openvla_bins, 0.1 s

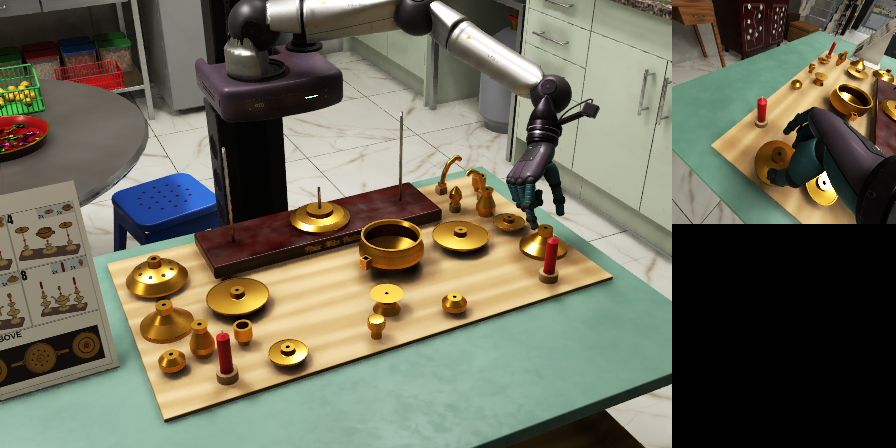R 393 -15 1457, 29 94 17, -77 34 -54, 40, tips 15 9 125, 15 85 125, 6 44 74, -10 41 66, -21 39 60. Base. Camera 809, -3 -86 -50

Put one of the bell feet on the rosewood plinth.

128 132 131 128 128 128 91 128 128 128 128 128 128 128 128 128 128 128 128 128 128 128 128 128 128
